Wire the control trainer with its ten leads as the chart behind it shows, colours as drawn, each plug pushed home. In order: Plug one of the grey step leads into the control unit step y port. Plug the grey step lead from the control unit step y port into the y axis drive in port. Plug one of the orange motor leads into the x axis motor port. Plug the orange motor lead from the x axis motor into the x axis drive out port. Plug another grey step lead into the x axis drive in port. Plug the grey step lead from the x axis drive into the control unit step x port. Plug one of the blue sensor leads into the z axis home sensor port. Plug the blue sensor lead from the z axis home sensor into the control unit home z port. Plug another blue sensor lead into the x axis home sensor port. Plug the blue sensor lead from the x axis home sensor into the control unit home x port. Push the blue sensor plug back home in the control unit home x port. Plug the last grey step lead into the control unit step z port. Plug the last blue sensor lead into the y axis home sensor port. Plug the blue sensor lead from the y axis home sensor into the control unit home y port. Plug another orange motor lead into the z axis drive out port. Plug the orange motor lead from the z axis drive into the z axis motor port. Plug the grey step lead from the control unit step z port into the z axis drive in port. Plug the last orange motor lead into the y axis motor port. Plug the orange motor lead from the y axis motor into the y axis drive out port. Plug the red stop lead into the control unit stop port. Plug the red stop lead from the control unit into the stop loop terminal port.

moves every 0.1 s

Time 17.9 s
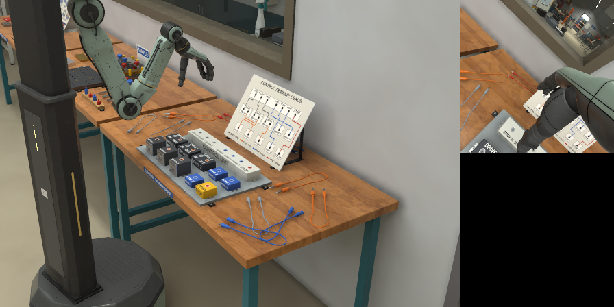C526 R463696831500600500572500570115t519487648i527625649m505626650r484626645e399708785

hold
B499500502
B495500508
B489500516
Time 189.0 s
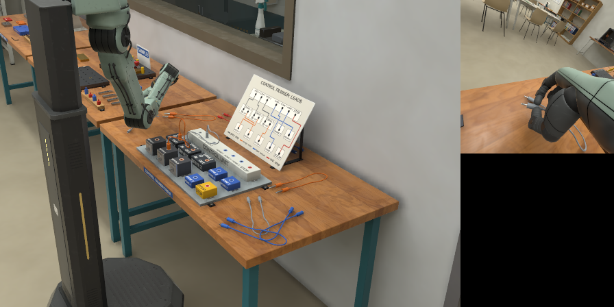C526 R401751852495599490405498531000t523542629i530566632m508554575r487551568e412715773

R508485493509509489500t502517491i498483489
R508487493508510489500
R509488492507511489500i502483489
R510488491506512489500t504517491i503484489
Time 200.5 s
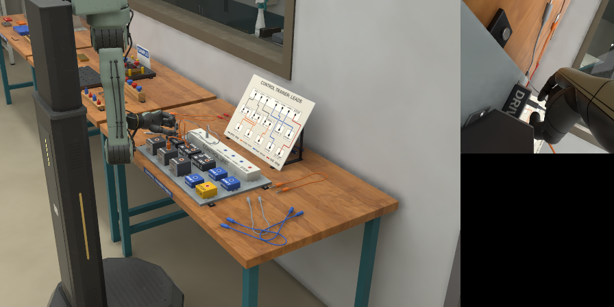C526 R445750819595525483517501598015t522532630i523581631m508552589r487549579e403724715

R496496502t500501499
R493496502
R489494502t500501500
R487491503
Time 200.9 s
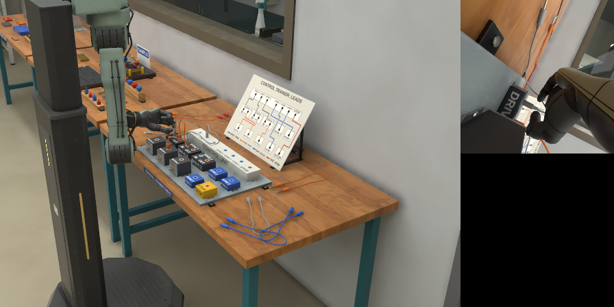C526 R442747820595525483517501599013t522533629i523579631m508552589r487549580e403724716

R485487503
R485483503
R487479503500500502500
R489477503500500504500
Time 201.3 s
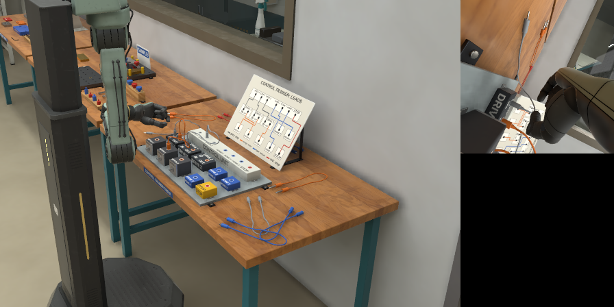C526 R436740821595526483517501599013t522533629i523579631m508552589r487549580e403725719

R492479504501500506500
R495482505502500509500
R497488506503500513500
R498493506503500515500
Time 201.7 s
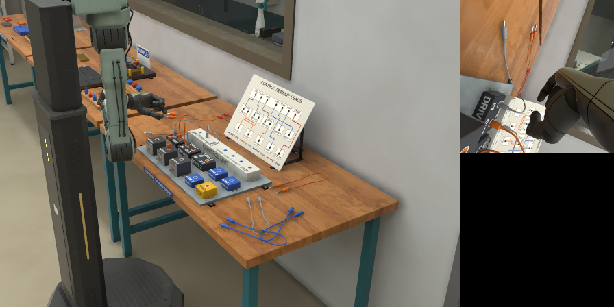C526 R433733823592537485516501599013t522533629i523579631m508552589r487549580e402725722

R498496506503500515500
R498497506504500515500
R499498505503499513500
R499499503503499511500
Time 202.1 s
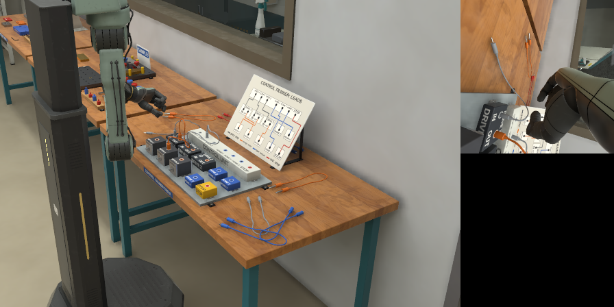C526 R432732826581557487516500599013t522534629i523579631m508552589r487549580e401725724

R499499502502500507500
R500500501501500504500
hold
R500500500
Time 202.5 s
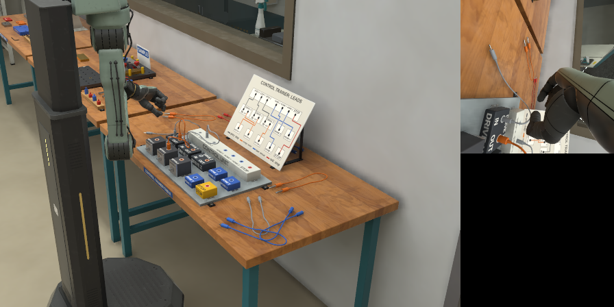C526 R431733827575565489515500599013t522533629i523579631m508552589r487549580e401725725

hold
hold
R500499500
R500495500e500496501
R500488500e500488501
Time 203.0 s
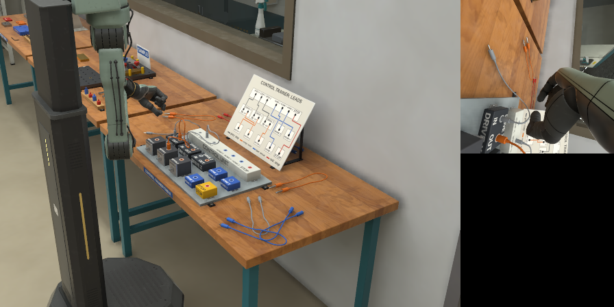C526 R431731827575565489515500599013t522534629i523579631m508552589r487549580e401725725

R500481500e500482501
R500475500e500480502
R500476500e500480502
R500480500e500480501
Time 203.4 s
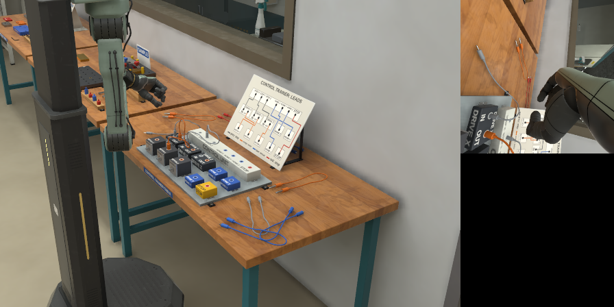C526 R431721827575565489515499599013t522533629i523579631m508552589r487549580e400716725

R500481500e500480500
R500480500e500480500
R500482500e500480499
R500488500e500481497
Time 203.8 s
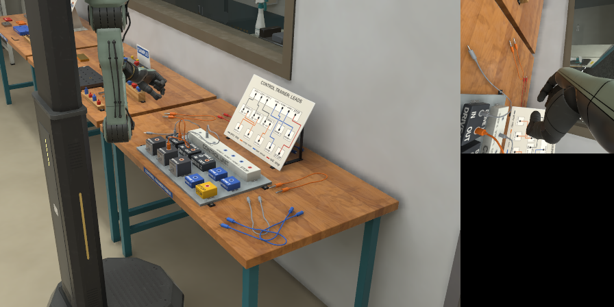C526 R431713827575565489515500599013t522534629i523579631m508552589r487549580e400708725

hold
hold
hold
hold
hold
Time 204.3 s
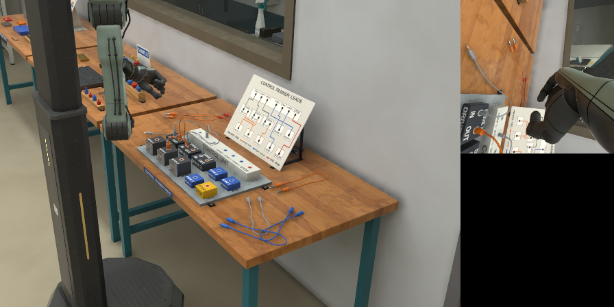C526 R431712827575565489515500599013t522533629i523579631m508552589r487549580e401705725

R500500501500500502500
R500501502501500504500
R499502504502500506500
R498504505502500509500
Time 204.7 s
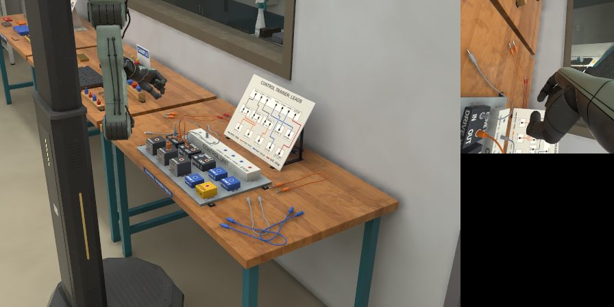C526 R431713828571569490515499599013t522534629i523579631m508552589r487549580e400705725

R498505506503499513500
R498506507503499515500
R498506508503499516500
R497507509504499517500
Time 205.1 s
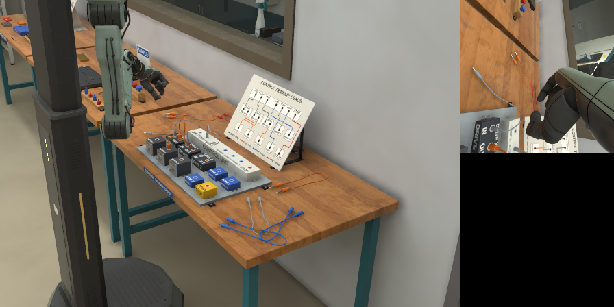C526 R429716831555583493514499599013t522534629i523579631m508552589r487549580e400705728

R497508509504500517500
R498509509504500517500
R498509509504499517500
R498510508504499517500
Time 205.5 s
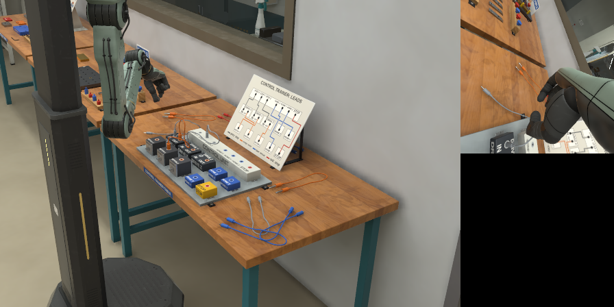C526 R427721835531595499514497599013t522534629i523579631m508552589r487549580e400705730

R497511508504499517500
R497512508504499517500
R498512509505500517500
R498514508504500517500
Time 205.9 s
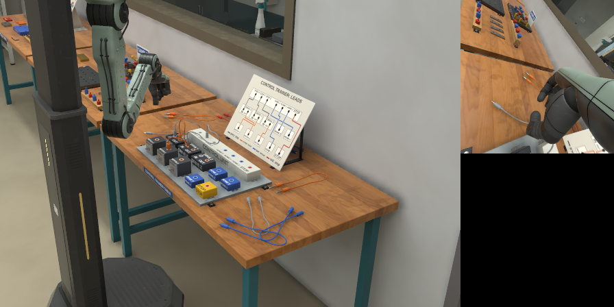C526 R424725839509600503514495599013t522534629i523579631m508552589r487549580e400705731

R497515508504499516500
R497516509504499516500
R498518508504500517500
R498521508504500517500
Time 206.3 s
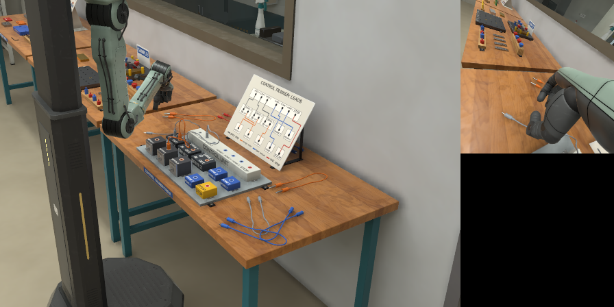C526 R422733843480598509514494599013t522534629i523579631m508552589r487549580e401705732

R498525507504500517500
R498528507504500516500
R498532505504500513500
R498534504503500510500
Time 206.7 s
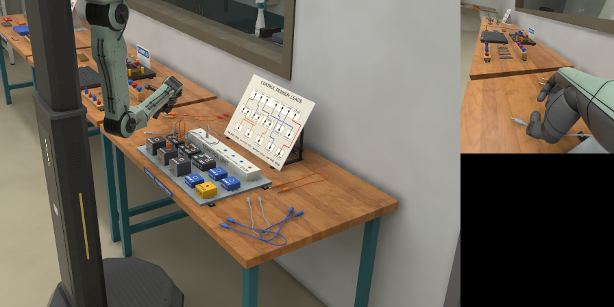C526 R420745847458589514515492598013t522534629i523579631m508552589r487549580e402705733

R499531503502500507500
R499526502501500504500
R499518500501500502500
R500510499
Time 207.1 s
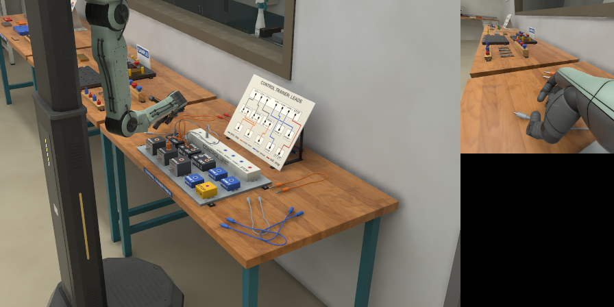C526 R419757848450585516516491598013t522534629i523579631m508552589r487549580e403705735

R500504499
R500502500
hold
hold
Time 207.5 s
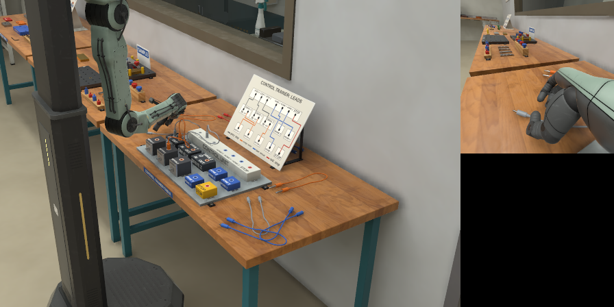C526 R419758848450585516516491598013t522534629i523579631m508552589r487549580e403705735

hold
R497502500t500503500i501496500
R493506500t500501499i500498499
R489511501499501500500t500506498i501494498m500500498r500500497
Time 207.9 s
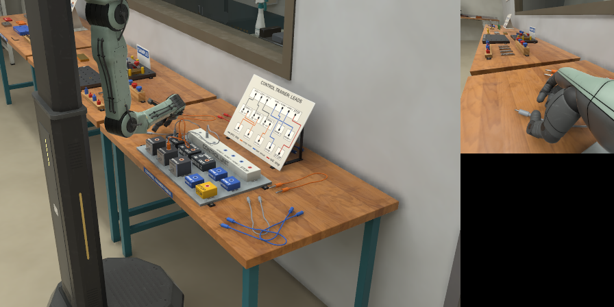C526 R417760848451585516516491598010t523535628i523577630m508552589r487549580e402705735

R487514502t500501500i500499500m500500501r500499500
R487514502500501499500t500501500i500498500m500501500r500499500
R489513501t500504498i501494498m500500497r500501498
R493512500t500500501i500501500m500500501r500501501
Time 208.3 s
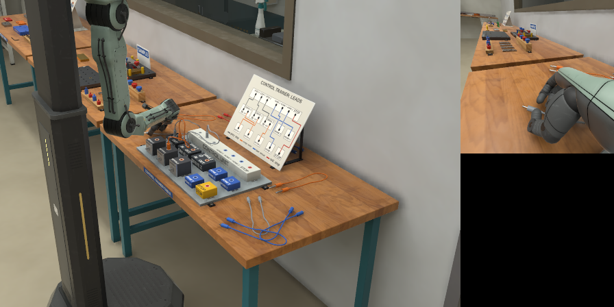C526 R412766848451586516517492598003t523539627i524572629m508552587r487549578e401705733

R498511500500501500500t500499501m500500502
R500508501i499504502
R500505500
hold
Rt499499501
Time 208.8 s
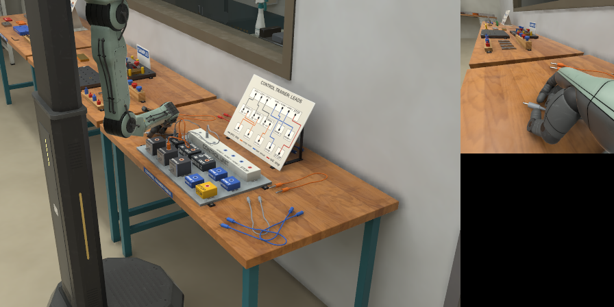C526 R412769848452586516518492598007t523538628i523576631m508553590r487549580e402705734

hold
Rt498498502
Rt498500501i500498499
Rt499503501i501495500
Ri501495500
Ri501495500
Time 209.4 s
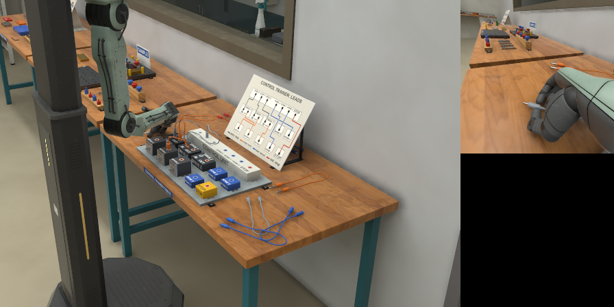C526 R412769848452586516518492598002t524540628i524571631m508553590r487549580e401705734

Rt498502501i500495500
Ri500495500
Rt498503500i500495500
Rt499499500i500499500
